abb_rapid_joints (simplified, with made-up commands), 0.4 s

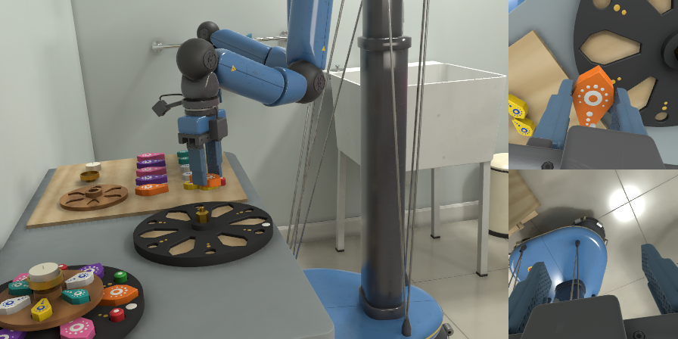R joints 20 -7 120 0 -114 -10, 362 -318 879, 0 0 -100, -17 -99 0, 94. L joints 45 5 107 0 -113 102, 346 481 881, 0 -1 -100, 54 84 -1, 40. Torso joints 710. Base. Camera 267 1516 1207, -1 -95 -30, -100 3 -6
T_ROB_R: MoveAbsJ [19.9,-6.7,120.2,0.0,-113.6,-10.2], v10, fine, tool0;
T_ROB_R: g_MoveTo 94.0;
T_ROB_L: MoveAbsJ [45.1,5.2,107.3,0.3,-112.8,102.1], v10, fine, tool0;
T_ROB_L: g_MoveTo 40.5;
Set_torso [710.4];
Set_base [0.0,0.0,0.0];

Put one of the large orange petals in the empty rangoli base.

T_ROB_L: MoveAbsJ [58.6,7.9,103.9,0.1,-111.9,120.5], v300, fine, tool0;
T_ROB_L: g_MoveTo 32.0;
Set_base [-0.1,0.1,0.0];
